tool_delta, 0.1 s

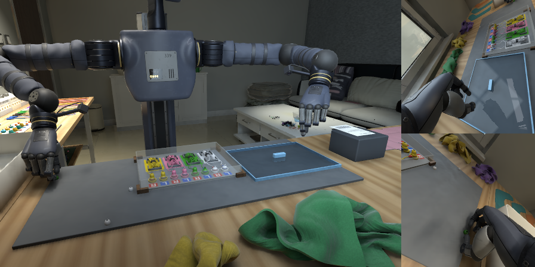R -403 311 597, 0 100 1, 30 0 -95, 11, tips 17 28 106, 18 65 108, 6 43 74, -10 41 66, -22 39 60. L 310 219 704, 0 100 0, 54 0 84, 7, tips 15 -31 125, 16 -63 126, 6 -43 74, -10 -40 66, -21 -39 59. Base. Camera 324, -1 30 95, 100 2 0

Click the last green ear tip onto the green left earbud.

R500500509500500500501t500500500i500500500m500500500r500500500l500500500 L500500500t499501500i500501500m500500499r500500500l501500499 B500500500
